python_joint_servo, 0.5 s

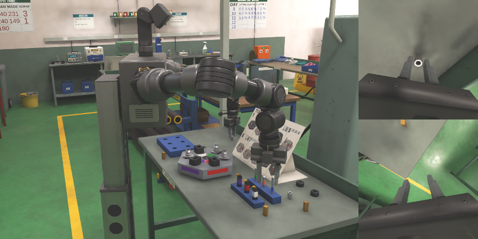R joints 115 58 -130 106 -68 7 -112, 470 -450 233, 0 0 -100, 92 -38 0, 44. L joints 75 45 -129 37 -47 29 -129, 532 622 34, 0 -1 -100, 73 68 0, 27. Torso joints 899. Base. Camera 166 -1514 751, 1 96 -27, 100 -2 -2
right.servo_j([2.003, 1.006, -2.271, 1.851, -1.192, 0.126, -1.961])
right.gripper.move(0.044)
left.servo_j([1.317, 0.777, -2.247, 0.652, -0.824, 0.509, -2.250])
left.gripper.move(0.027)
torso.move(0.899)
base.move(0.000, 0.000, 0.000)

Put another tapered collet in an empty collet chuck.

right.servo_j([2.003, 1.008, -2.271, 1.853, -1.192, 0.126, -1.961])
left.servo_j([1.358, 0.809, -2.235, 0.726, -0.852, 0.466, -2.247])
left.gripper.move(0.000)
